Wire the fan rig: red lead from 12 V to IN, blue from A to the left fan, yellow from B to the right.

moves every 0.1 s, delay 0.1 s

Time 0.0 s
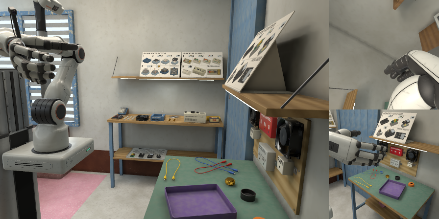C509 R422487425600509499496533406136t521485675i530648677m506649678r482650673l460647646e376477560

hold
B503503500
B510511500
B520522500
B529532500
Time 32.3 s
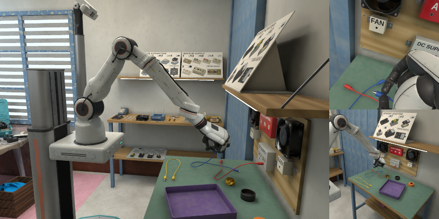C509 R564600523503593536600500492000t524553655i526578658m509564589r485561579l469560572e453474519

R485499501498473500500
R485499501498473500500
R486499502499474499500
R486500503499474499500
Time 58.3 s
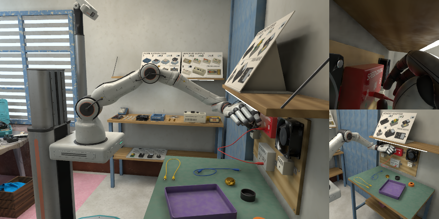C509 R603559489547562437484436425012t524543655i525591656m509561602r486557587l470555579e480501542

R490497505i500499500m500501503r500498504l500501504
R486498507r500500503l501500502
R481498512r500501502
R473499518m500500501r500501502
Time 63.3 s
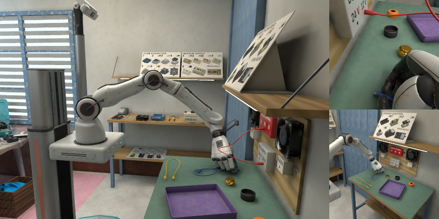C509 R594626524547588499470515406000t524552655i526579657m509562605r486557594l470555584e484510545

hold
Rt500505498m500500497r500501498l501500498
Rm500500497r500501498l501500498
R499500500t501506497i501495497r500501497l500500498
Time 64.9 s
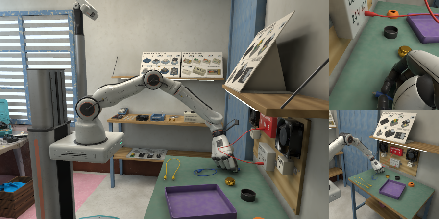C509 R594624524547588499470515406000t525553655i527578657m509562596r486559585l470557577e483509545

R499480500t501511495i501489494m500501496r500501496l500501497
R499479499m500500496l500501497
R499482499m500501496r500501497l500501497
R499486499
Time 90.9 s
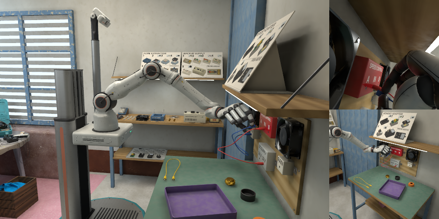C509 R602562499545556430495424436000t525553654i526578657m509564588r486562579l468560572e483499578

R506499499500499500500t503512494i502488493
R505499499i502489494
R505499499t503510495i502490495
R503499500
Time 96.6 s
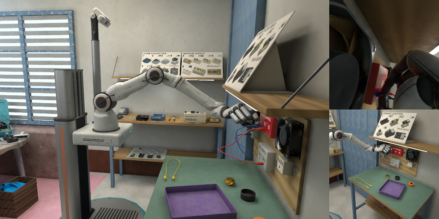C509 R607560500545553428489424436000t524553655i526578658m509564588r486562579l468560572e487505579

Ri500501500
R498498502t500498500i500502500
Rt500497500i500503499
R497499501t500496500i499504500
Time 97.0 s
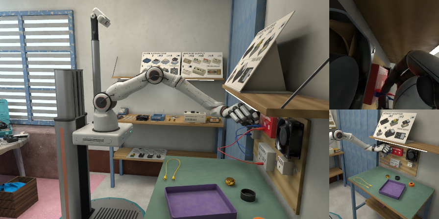C509 R607560501545553428489424437000t524551655i526581658m509564589r486562579l468560572e487505579

R496498502t500492500i499509499m500498507r500500504l500500503
R495496503i499508499m500499508r500497508l501497506
R494495504m500499508r500494507l501496509
R492495505m500500509r500497507l501498505
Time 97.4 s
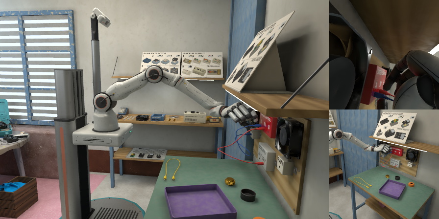C509 R605559502545553428489423437011t524544655i525590657m509563596r486558586l469557578e485502580

R491496505m500499508r500501505
R490496505m500500503r500501505l501500502
R486495507m500500503
R480493510l500500502
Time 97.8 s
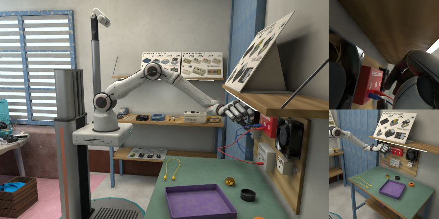C509 R601558505546553428489423437011t524543655i525590657m509562603r486558593l470556582e483498581

R471490514500501500500r500499501l500500502
R463490515501502500500
R454494513504505497500l501499501
R448499509506509495500l501499501
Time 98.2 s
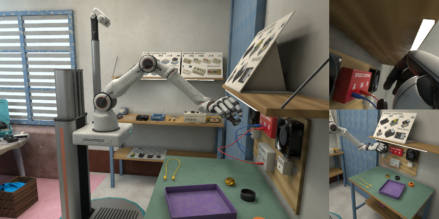C509 R585554511545553428485425435011t524543655i525590657m509562605r486557594l469556584e474486585

R445506504509513493500
R445513500512517492500
R448520497513521491500
R452525496513523491500
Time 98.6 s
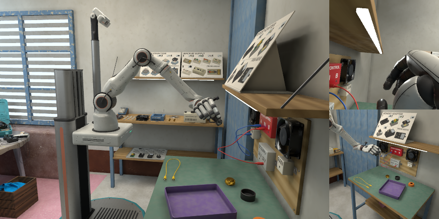C509 R561560512536559428461439431011t524543655i525590657m509562605r486557594l470555584e468479587

R458531495513523492500
R462535495514523492500
R466537495513524492500
R468538494513524493500
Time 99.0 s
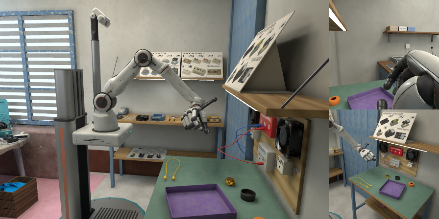C509 R544575511521568430431459440011t524543655i525590657m509562605r486557594l470555584e471482585

R471539494512524493500
R472538494512524493500
R474537494512524493500
R476535494512523493500
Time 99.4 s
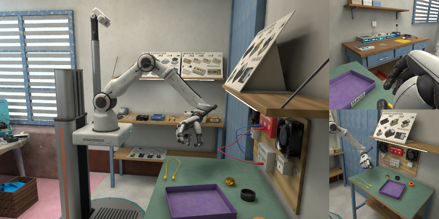C509 R531593509505578437409477465011t524543655i525590657m509562605r486557594l470555584e476489579

R479534494511523494500
R483533494510522495500
R487529495509520495500
R491522496507516496500
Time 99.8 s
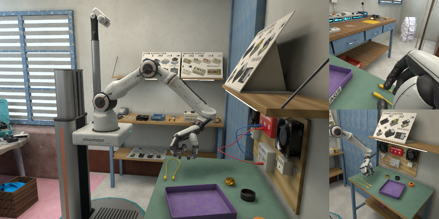C509 R523608507493586449401488495011t524543655i525590657m509562605r486557594l470555584e480498570

R494515498505512497500
R496510499504507498500
R497505499502503499500
hold
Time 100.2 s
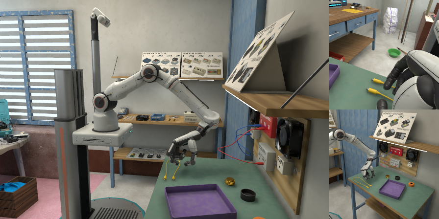C509 R521613507489588455401491507011t524543655i525590657m509562605r486557594l470555584e482502565

hold
hold
R496501497
R492503494
R488506491
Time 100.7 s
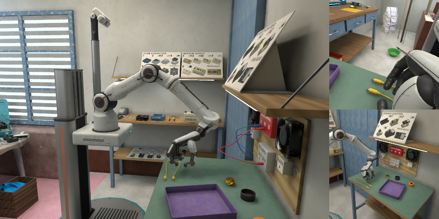C509 R519614505489588455401491507011t524543655i525590657m509562605r486557594l470555584e481502565

R486508489
R484511488501499500500
R484513489501498500500
R488514492
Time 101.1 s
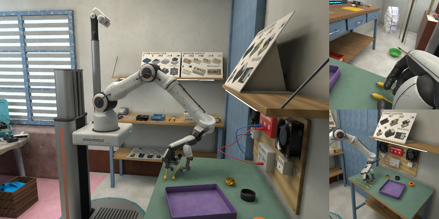C509 R513620500490589455401491506011t524543655i525590657m509562605r486557594l470555584e480501562

R494514496
R498511499
R499507500
R501503500
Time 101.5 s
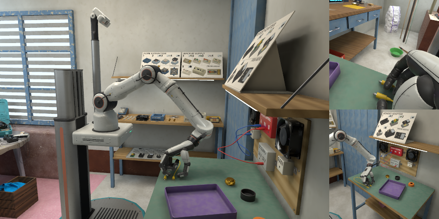C509 R512625499490589455401491505011t524543655i525590657m509562605r486557594l470555584e481504560

R504500500
R505499500
R505500500
R503502501
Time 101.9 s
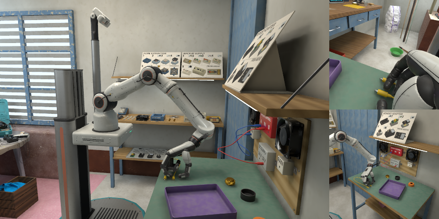C509 R514625499490589455401491505011t524543655i525590657m509562605r486557594l470555584e482506560

R500504501
hold
hold
hold
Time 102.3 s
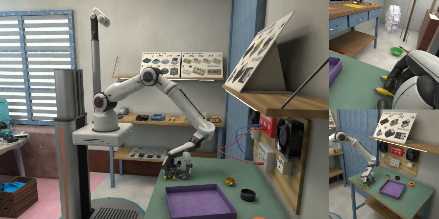C509 R514626499490589455401491505011t524544655i525590657m509562605r486557594l470555584e482506560

Rt500503500i500496500
Rt500504500i501495500
Rt500504500i501495500
Rt500503500i500500499
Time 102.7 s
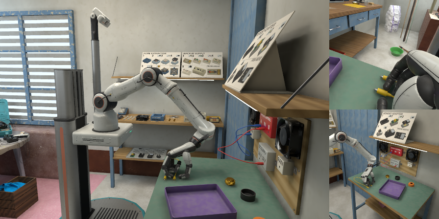C509 R514626499490589455401491505005t525547655i525586657m509562605r486557594l470555584e482506560

hold
Rt499502500
Rt500503500i500501500
hold
Rt500503500
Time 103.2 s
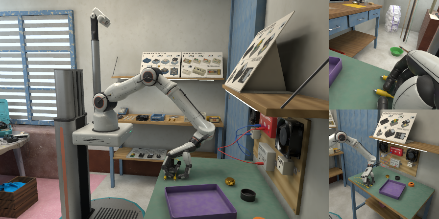C509 R514626499490589455401491505003t525550655i525588656m509562605r486557594l470555584e482506560

Rt500503500
hold
Rt500503500
hold
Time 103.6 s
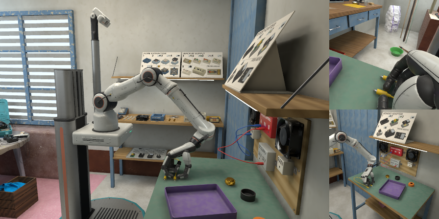C509 R514626499490589455401491505000t525554655i525588656m509562605r486557594l470555584e482506560

Rt499502500
Rt499503500
hold
Rt500503500
Rt500503500
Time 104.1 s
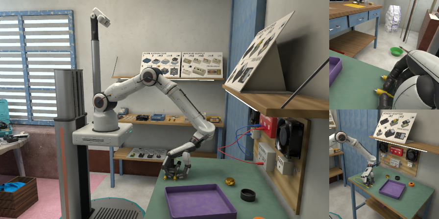C509 R514626499490589455401491505000t524557655i525588656m509562605r486557594l470555584e482506560

Rt500501498i500497499m500500499r500500499l500500499
Rt501507495i501490496m500500496r500501497l500501497
Rt503515491i503483492m500499495r500500496l501500496
Rt503520489i504480490m500500495r500500496l501501496
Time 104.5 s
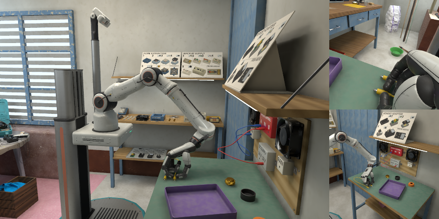C509 R514626499490589455401491505000t525559654i525585656m509562602r486557591l470556582e482506560

R499500500t503518490i503483491m500500495r500500496l501501496
R499501500t502514492i502486493m500500496r500500496l501501497
Rt502510494i502490495m500500496r500501496l501501497
R500501500i502491496m500500496r500501496l500501497
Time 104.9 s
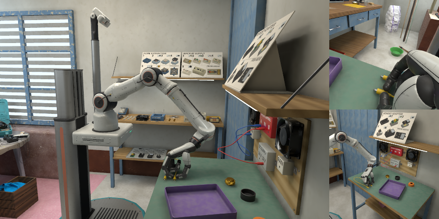C509 R514626499490589455401491505000t525559654i525585656m509562596r486557586l470557577e482507560

Rt502512494i502488495m500500496r499501496l500501497
Rt502514492i502486493m500500496r499501496l500501497
Rt502516491i503484492m500501496l500501497
Rt503518489i504482491r500502498
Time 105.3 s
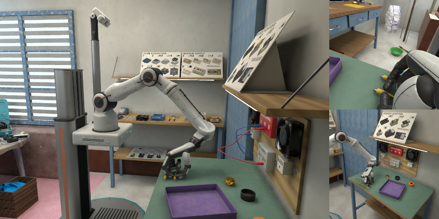C509 R514626499490589455401491505000t525559654i525585656m509562591r486558581l469559573e482507560

Rt503520488i504480490m500502498r500502498l500501499
Ri503480489
R499500500r499502499
R499497500
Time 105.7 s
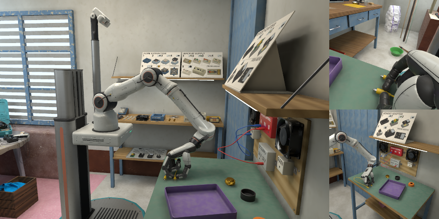C509 R514627499490589455401491505000t525559654i527585656m509564589r486560580l469560572e482507560

R499493500
R499488500t503518489i502483491r500501499
R499484501t502514492i501486493m500501499r500501498l500500499
R499481501t502510494i501491495m500501498r500501497l500501498
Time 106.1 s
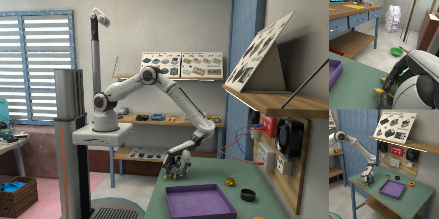C509 R514622499490589455401491505000t524559654i525584656m509564588r486561579l469560572e481504561

R499480500t502508495i502493497m500500499r500501499l500500499
R499483500t502510494i502491496
R499487500m500499501r500500501l501499501
R499493500t502511493i501490495
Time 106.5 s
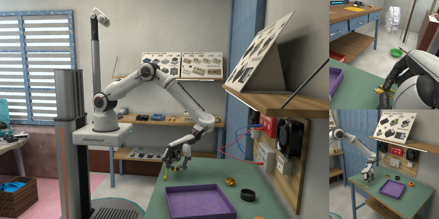C509 R514615499490589456400492505000t525559654i526584656m509564588r486562578l468560571e478499562

Rt502513493i502489495m500500501
hold
Rt502514492i502488495
Ri501487494
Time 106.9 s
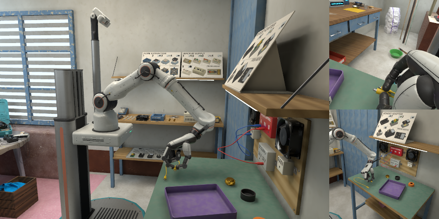C509 R514614499490589455401491505000t525559654i526584656m509564588r486562579l469559571e478499562

R500497499500499500500t502515491
R504491494500495499500
R508483488499490499500
R511475482499485499500t503516490i503486493
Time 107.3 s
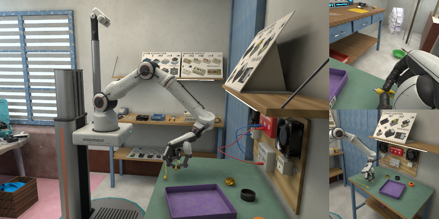C509 R516611496494589454400492498000t525559654i525584656m509564588r486562579l469559571e477497562

R515469477498482498500t503517490i503485493
R518465473497479498500t503518489i503484492
R520464470497477498500t503520488i503482491
R522464468496475498500t504522486i504481489
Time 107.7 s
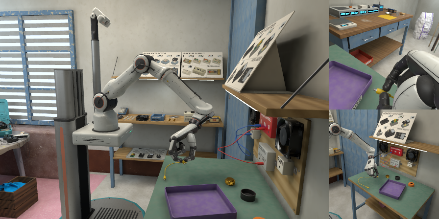C509 R525596484511587453406494467000t525559654i525584656m509564588r486562579l469559571e469487564

R522468467495475499500
R524474467495474499500
R525479467495474499500
R528484466495474499500
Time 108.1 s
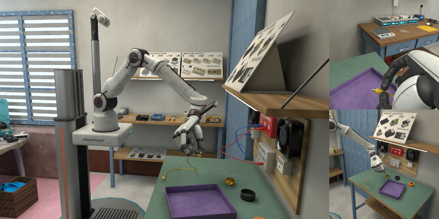C509 R537585469530585456426492433000t526560654i531584656m509564588r486562579l469559571e462481563

R532489465495475499500
R537494465494476499500
R541498467494478500500
R545499470493480501500
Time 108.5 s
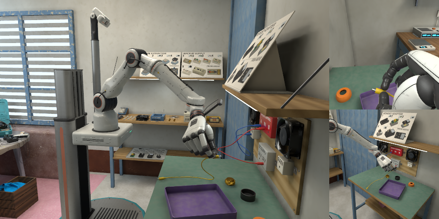C509 R554583454543583464454486412000t526560654i531584656m509564588r486562579l469559571e463484556

R546500474492483502500
R547500478491486502500
R547500480491488501500
R540500484491490500500
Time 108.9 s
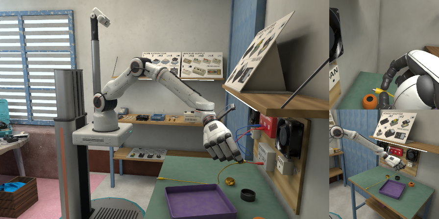C509 R575583444547581466476474406000t526560654i531584656m509564588r486562579l469559571e471498549

R531500489492493500500
R521500493494495499500
R514499496496497499500
R507499498
